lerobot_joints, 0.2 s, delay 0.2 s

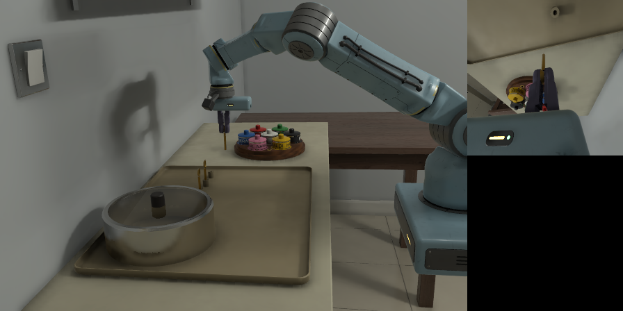R joints -15 54 -59 78 22 87 17, 638 -152 129, 1 1 -100, 100 1 1, 4. Torso joints 527. Base. Camera 368 1107 457, 18 -94 -30, -98 -18 -5
{"j1.pos": -14.9, "j2.pos": 53.9, "j3.pos": -58.7, "j4.pos": 78.4, "j5.pos": 21.8, "j6.pos": 86.8, "j7.pos": 17.5, "grip.pos": 5, "t1.pos": 526.7, "forward.pos": 0.0, "left.pos": 0.0, "turn_left.pos": 0.0}

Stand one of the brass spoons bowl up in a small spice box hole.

{"j1.pos": -7.4, "j2.pos": 50.0, "j3.pos": -57.7, "j4.pos": 83.7, "j5.pos": 20.0, "j6.pos": 83.8, "j7.pos": 9.0, "grip.pos": 0, "t1.pos": 526.7, "forward.pos": 0.0, "left.pos": -0.2, "turn_left.pos": 0.0}
